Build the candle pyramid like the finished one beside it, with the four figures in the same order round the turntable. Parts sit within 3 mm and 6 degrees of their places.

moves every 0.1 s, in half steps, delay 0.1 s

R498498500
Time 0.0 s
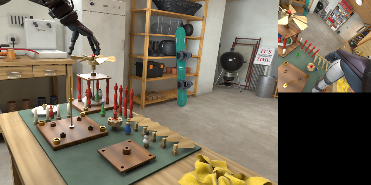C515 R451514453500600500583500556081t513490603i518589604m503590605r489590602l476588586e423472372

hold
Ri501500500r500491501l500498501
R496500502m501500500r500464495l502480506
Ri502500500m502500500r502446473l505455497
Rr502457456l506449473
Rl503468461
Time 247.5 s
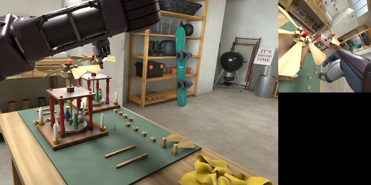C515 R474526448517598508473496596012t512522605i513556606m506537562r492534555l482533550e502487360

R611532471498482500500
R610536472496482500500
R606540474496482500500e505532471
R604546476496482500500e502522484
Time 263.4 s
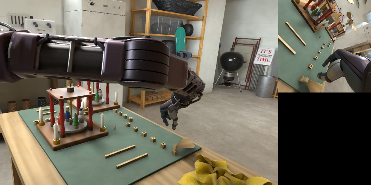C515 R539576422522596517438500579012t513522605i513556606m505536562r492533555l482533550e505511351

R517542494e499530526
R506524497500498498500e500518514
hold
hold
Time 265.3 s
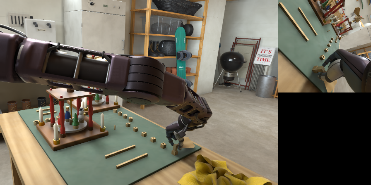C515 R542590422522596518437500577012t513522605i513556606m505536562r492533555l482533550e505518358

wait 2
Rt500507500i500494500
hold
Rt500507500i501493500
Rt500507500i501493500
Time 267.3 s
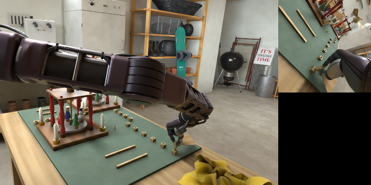C515 R541583422522596518436500577001t513529605i513550606m505537556r492534550l482534545e505515353

R442410521502490498500
R428414524502490498500
R421420527502488498500
R417424529502488500500
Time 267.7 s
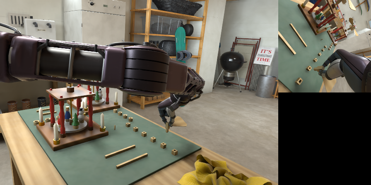C515 R527564427522595521430500572002t513529605i513550606m505538555r491535549l482535544e505510346

R413428530504488500500
R411430530504488498500
R411432530504486498500
R411434532502486500500
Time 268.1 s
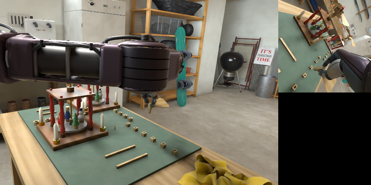C515 R510549433522594525424500565002t513529605i513550606m505538555r491535549l482535544e505508345

R409436532502486500500
R409438532504486500500
R407436533504484500500e500476534
R407436533504486498500e499468542
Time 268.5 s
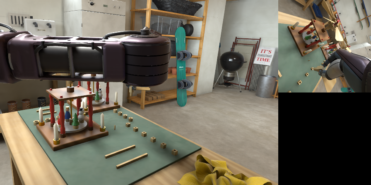C515 R494538439520594529419500559002t513529605i513550606m505538555r491535549l482535544e505504351

R407438531504486498500
R407442531504486500500
R407442533504486500500
R405444535504486500500
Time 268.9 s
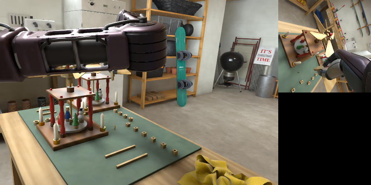C515 R476526446518593533414499550002t513529605i513550606m505538555r491535549l482535544e504498362

R401448535504488500500
R399454533504488500500
R397462534504488500500e475462567
R397476534502488500500e471464568
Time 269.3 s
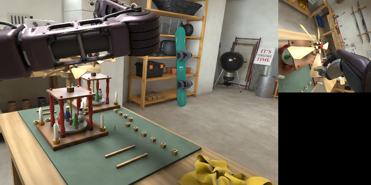C515 R456516453516592536410499543002t513530605i513550606m505538555r491535549l482535544e500491376

R411500530502490500500e474478557
R430526524504492500500
R457540515502494500500
R479540506502496500500
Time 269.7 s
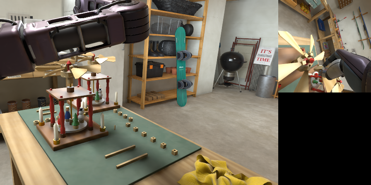C515 R439518460514591539407499536002t513530605i513550606m505538555r491535549l482535544e496489386

R492526501
hold
hold
hold
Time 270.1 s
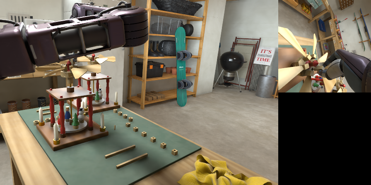C515 R439522460514591539407499535002t513530605i513550606m505538555r491535549l482535544e496491386

R498500498
R498504498
R498508498
R498510500
R498510500
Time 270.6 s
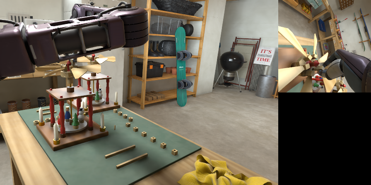C515 R439523460514591539407499535002t513530605i513550606m505538555r491535549l482535544e497491386

R498510500
R498512500
R498512500
R498512498
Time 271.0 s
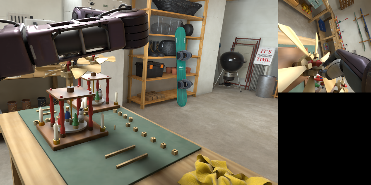C515 R439525460514591540406499535002t513530605i513550606m505538555r491535549l482535544e497492386

R498510498
R498508500
R498504500
hold
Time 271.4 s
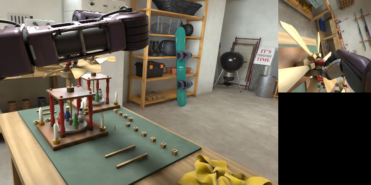C515 R439527460514591539407499535002t513530605i513550606m505538555r491535549l482535544e497493386

hold
hold
hold
hold
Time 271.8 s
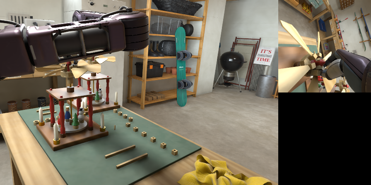C515 R439527460514591539407499535002t513530605i513550606m505538555r491535549l482535544e497493386

R496502498
hold
hold
R498500498
hold
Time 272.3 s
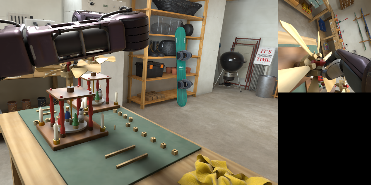C515 R439527460514591540407499536002t512530605i513550606m505538555r491535549l482535544e497493386

hold
hold
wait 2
Rt501506498i501494498
Rt500502500i500498500
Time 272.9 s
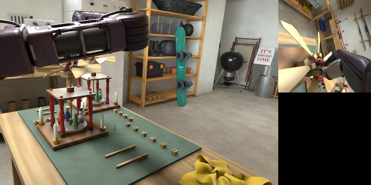C515 R439527460514591540407499535002t512530605i513550606m505538555r491535549l482535544e497493386

Rt500499500i500501500
Rt500497500i500503500
Rt500495500i499505500
Ri500504500
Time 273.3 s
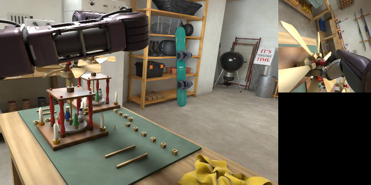C515 R439527460514591539407499535005t512527605i513552606m505538555r491535549l482535544e497493386

Rt501496500
Ri500503500
Rt501497500
Ri499503500
hold
R498498498t502497500
Ri500502500
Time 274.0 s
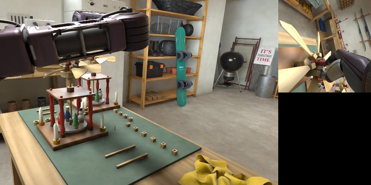C515 R439527460514591539407499535010t511524604i512555605m505538555r491535549l482535544e497493386

hold
R496500498500500500500t502498501
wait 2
R498498498t502497500i500504500
R498492498t502496500m500500502r500499502l500500502
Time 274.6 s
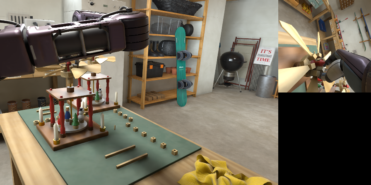C515 R439527460514591539406499535012t512523605i512556605m505538555r491535549l482535544e497493386

R498484498i500504500m500499505r500498503l500500503
R498478498m500499506l500499504
R496476496t500501500i500499500r500499503
R490484485t499502500i500497500
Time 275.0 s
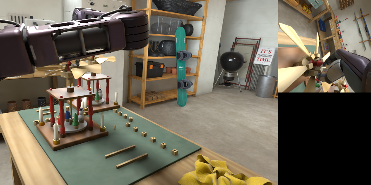C515 R439524460514591539406499535017t514519605i512560605m506536561r491533552l482534548e497492386

R487492473m500500502l500500501
R486502469r500500501
R487506473r500500501
R490506483l501500501
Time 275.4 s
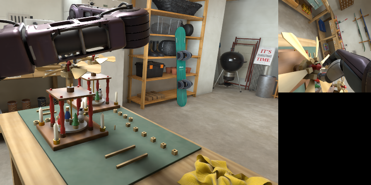C515 R437523455514591540406499535014t513521605i513557605m506536562r491533554l481534549e498492384

Rr500501501
hold
Rr500501501l500499501
hold
R498500500t500506500i500495500
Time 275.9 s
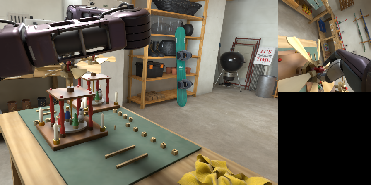C515 R436524454514591539406499535013t513521605i513557605m506536562r491534555l482533550e498492383

R500500500
R500500500500500502500t500506500i501495500
Ri501494500
Rt500504499i501495499m500500499r500500499l500500499
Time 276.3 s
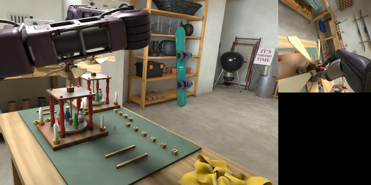C515 R437524454513591539407498535007t513526605i513553606m506536562r491534555l482533550e498492383

Rt500505498m500500498r500500498l501500498
Rm500500497
Rm500500497r500500498l501500498
Rt501504499r500500498
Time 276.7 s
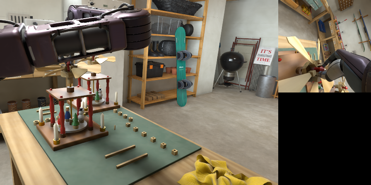C515 R437524454513591539407498535006t512527604i513553606m506537559r492534553l483533548e498492383

R498500500
R500500504
R501500506500502498500m500500499r500501499l500501499
R500500504
hold
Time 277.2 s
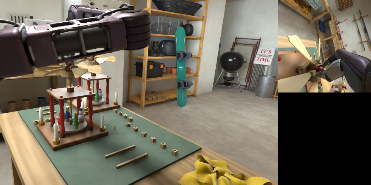C515 R437524455514591539407499536006t513527604i513553606m506537558r492534552l482534547e498492383

hold
hold
hold
hold
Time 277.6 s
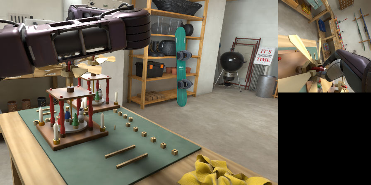C515 R437524455514591539407499536006t513527604i513553606m506537558r492535552l482534547e498492383

R496500498
R496500496500502500500
hold
hold
hold
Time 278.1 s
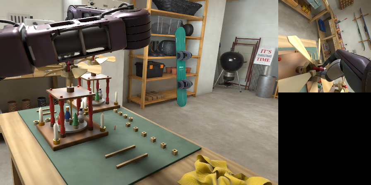C515 R437524454514591539407499537006t513527604i513553606m506537558r492535552l482534547e498492383

R498500502
R498500502500498500500
hold
hold
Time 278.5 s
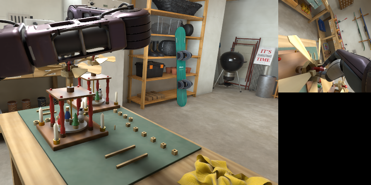C515 R437524455514591539407498536006t513527604i513553606m506537558r492535552l482534547e498492383

Rt501503500i500497499
Rt500501500i500499500
Rt500499500i500501500
Rt500497500i500504500
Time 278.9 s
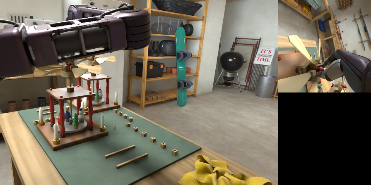C515 R437524455514591539407498536007t513526605i513553606m506537558r492535552l482534547e498492383

Rt500496500i500504500
hold
Ri500502500m500500502r500500501l500500501
Rr500500502l500499502
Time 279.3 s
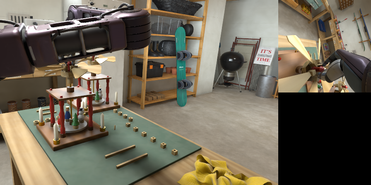C515 R437524455514591539407498536012t513522605i513557606m506537559r492535552l482534547e498492383

Rl500499502
Rm500500502r500500502l500499502
hold
Rm500500502r500500501l500500501
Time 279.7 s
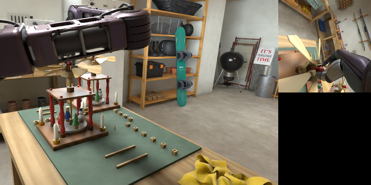C515 R437524455514591539407498536013t513522605i513558606m506536561r492534554l482533549e498492383

Rr500500501
hold
Rr500499501
hold
R498488498t500488500i499511500
R498466498t500476500i499523500
R485446490t500470498i500528498
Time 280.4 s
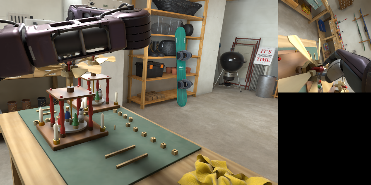C515 R437521454514591539407498536028t513512605i512569606m506537562r492533556l482533550e498491383

R463434472t500478498i500520498e488458499
R440438452e484448498
R425446438i500503499
R422460436
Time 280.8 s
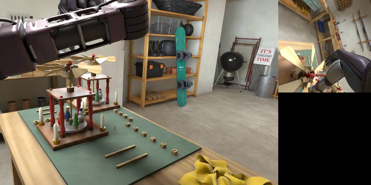C515 R429510448514591539407498536060t512490603i512588604m506537562r492533556l482533550e495482383

R429472442
R442486452
R458500466
R473508479
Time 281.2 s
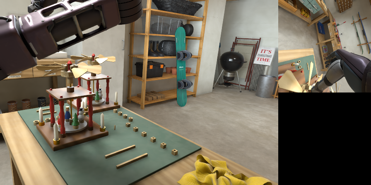C515 R415506437514591539407499536061t512490603i512589604m506537562r492533556l482533550e491475385

R487506491
hold
hold
hold
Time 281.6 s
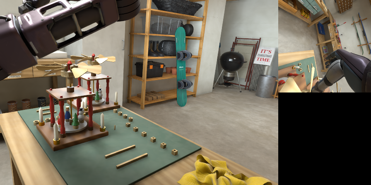C515 R414506435514591539407498536061t512490603i512589604m506537562r492533556l482533550e490475385

hold
hold
hold
hold
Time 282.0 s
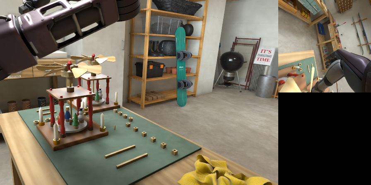C515 R414506435514591539407498536061t512490603i512589604m506537562r492533556l482533550e490475385

hold
hold
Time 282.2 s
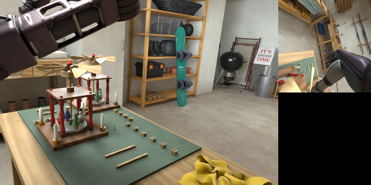C515 R414506435514591539407498536061t512490603i512589604m506537562r492533556l482533550e490475385

hold
hold
hold
hold
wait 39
done
